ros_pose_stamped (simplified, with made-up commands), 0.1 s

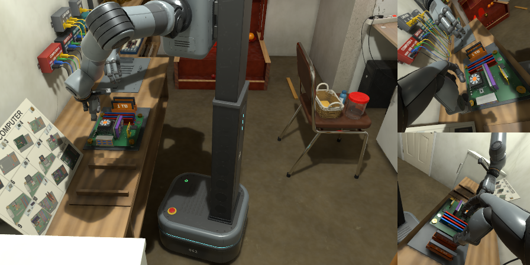R 378 58 203, -19 4 -98, -29 95 9, 60, tips 16 9 124, 27 85 125, 6 85 124, -13 41 67. L 356 294 155, 0 0 -100, -49 87 0, 16, tips 17 -24 108, 26 -69 109, 6 -44 75, -13 -40 66. Base. Camera -342 1202 872, 24 -77 -60, -96 -29 0
right_pose: {position: {x: 0.3781, y: 0.0580, z: 0.2027}, orientation: {x: 0.149, y: -0.984, z: -0.033, w: 0.094}}
right_gripper: {position: 0.0598}
right_thumb: {thumb_x: 0.0164, thumb_y: 0.0088, thumb_z: 0.1238}
right_index: {index_x: 0.0270, index_y: 0.0849, index_z: 0.1247}
right_middle: {middle_x: 0.0056, middle_y: 0.0852, middle_z: 0.1243}
right_ring: {ring_x: -0.0131, ring_y: 0.0405, ring_z: 0.0665}
left_pose: {position: {x: 0.3559, y: 0.2936, z: 0.1549}, orientation: {x: -0.254, y: 0.967, z: 0.001, w: 0.001}}
left_gripper: {position: 0.0160}
left_thumb: {thumb_x: 0.0173, thumb_y: -0.0238, thumb_z: 0.1077}
left_index: {index_x: 0.0260, index_y: -0.0689, index_z: 0.1091}
left_middle: {middle_x: 0.0056, middle_y: -0.0437, middle_z: 0.0747}
left_ring: {ring_x: -0.0131, ring_y: -0.0400, ring_z: 0.0662}
base: {forward: 0.0000, left: 0.0000, turn_left: 0.000}

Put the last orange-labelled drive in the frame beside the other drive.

finished: true
